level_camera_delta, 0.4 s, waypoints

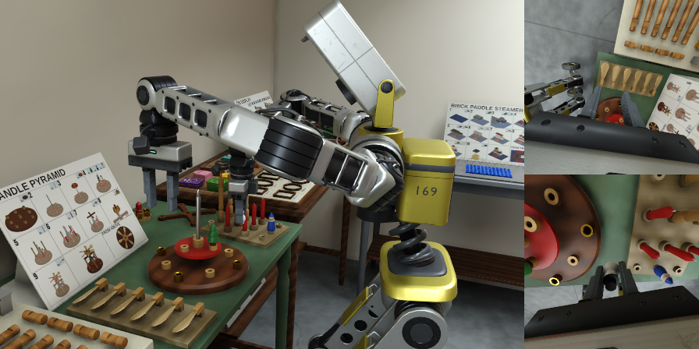R -50 537 1339, 0 100 0, 21 0 98, 26. L -185 333 896, 0 100 0, -92 0 38, 36. Base. Camera 642, 1 29 96, 100 -2 0

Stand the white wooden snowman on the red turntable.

R475495485500465500490 L499500501 B500500500
